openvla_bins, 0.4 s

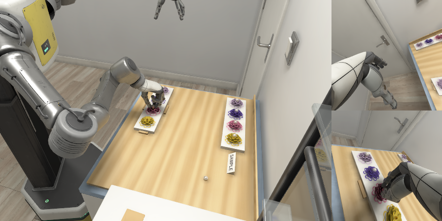R -57 -28 1031, -1 77 64, 94 -22 27, 9, tips 16 36 135, 26 61 135, 7 63 136, -11 44 66. L 14 -449 1118, -1 77 64, -100 4 -8, 104, tips 9 10 133, 25 -112 135, 6 -113 135, -11 -113 131. Base. Camera 702, 1 -77 -64

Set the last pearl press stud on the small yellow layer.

128 128 128 128 128 128 38 128 127 128 128 131 128 128 131 128 128 128 129 128 128 128 128 128 128 255 128 128 128 128 128 128 128 128 128 128 128 128 128 128 128
